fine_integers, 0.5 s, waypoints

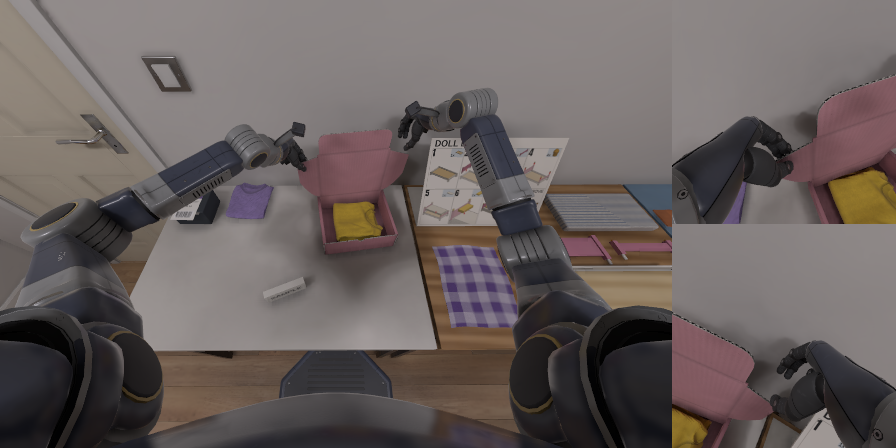R 694 -206 1054, 16 19 -97, 98 8 17, 31, tips 15 24 125, 24 70 125, 6 70 126, -10 41 66, -21 39 60. L 635 98 1007, 12 -42 -90, -98 -17 -5, 0, tips 14 -40 124, 24 -52 125, 6 -53 125, -10 -43 56, -22 -42 50. Base. Head 0 56. Camera 106 0 1487, 56 0 -83, 0 -100 0
69400,-20557,105352,-20866,-23053,-3835,3129,1471,2368,12454,2363,7004,12538,632,6990,12561,-987,4063,6612,-2130,3889,5976,63535,9790,100741,21650,-18400,5424,0,1434,-3966,12388,2401,-5207,12532,643,-5277,12533,-996,-4256,5550,-2197,-4194,5044,0,0,0,-3,9781

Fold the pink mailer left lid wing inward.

68408,-20788,105141,-20670,-22695,-3721,3063,1506,2488,12462,2360,7012,12536,628,6978,12557,-998,3995,6634,-2093,3890,6023,63540,9800,100799,21630,-18416,5431,0,1306,-5721,11649,2155,-4328,12224,587,-4475,12199,-1007,-4279,5523,-2160,-4194,5043,-3,9,1,-4,9781
